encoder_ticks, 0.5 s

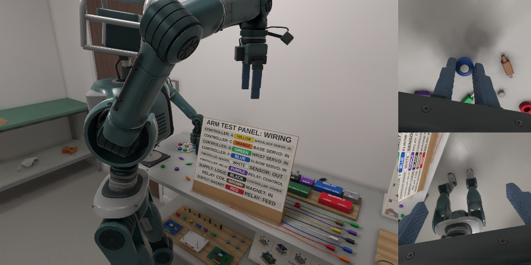R joints 150 28 -118 88 -40 99 -129, 393 -137 556, 0 0 -100, 0 -100 0, 110. L joints 34 92 -79 103 -102 46 48, 272 500 39, 1 1 -100, 52 -85 0, 24. Torso joints 488. Base. Camera 229 -815 701, 3 93 -37, 100 -4 0
3757,2365,710,3054,1598,3171,582,110,2434,3093,1152,3225,890,2567,2595,24,488,0,0,2048

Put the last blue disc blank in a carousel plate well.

3758,2365,711,3052,1599,3173,582,110,2436,3289,1049,3258,976,2414,2716,0,487,0,0,2048
